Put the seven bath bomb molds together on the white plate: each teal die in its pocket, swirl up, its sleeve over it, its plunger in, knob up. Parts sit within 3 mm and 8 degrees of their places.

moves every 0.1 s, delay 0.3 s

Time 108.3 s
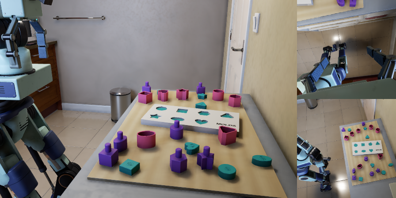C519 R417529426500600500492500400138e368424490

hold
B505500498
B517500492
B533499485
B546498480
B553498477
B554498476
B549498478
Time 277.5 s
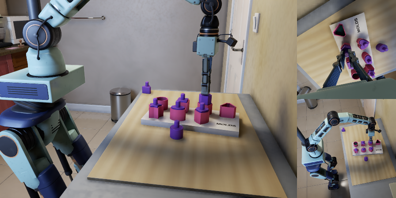C519 R551561469501600499462499407014e472455483

R500511500
R500508500
R500505500
hold
hold
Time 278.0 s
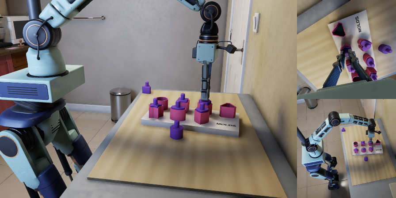C519 R551567469501600499462499407014e474457483

R500501500500500500511
hold
hold
hold
hold
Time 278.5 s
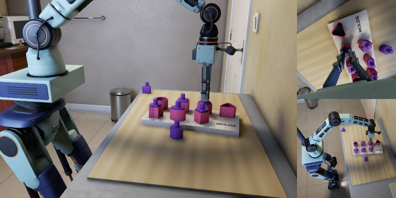C519 R551568469501600499462499407022e474457483

R500495500
R500488500
R499481499
R497478496
R489480486
R479485473
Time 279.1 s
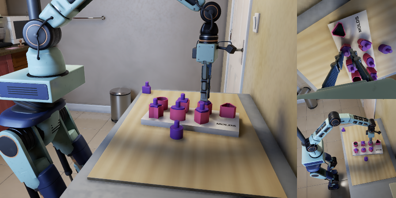C519 R551564469501600499462499407026e472455483

R471492463
R468497458501500500506
R466500456
R466503456501499501500
R467508458
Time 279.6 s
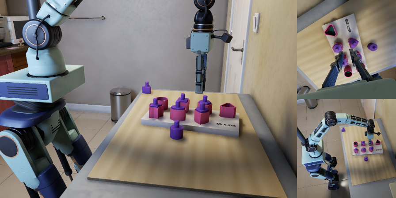C519 R541557456501600499462499407026e463447477

R471515462
R478520472
R487522484
R495517495
R499510499
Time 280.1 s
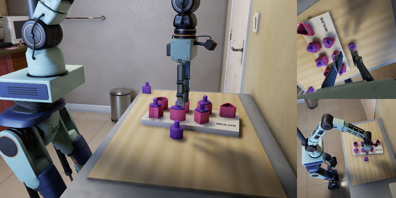C519 R524561434501600500463501407032e458444467

R500504500
R500502500
R500501500
R500501500
hold
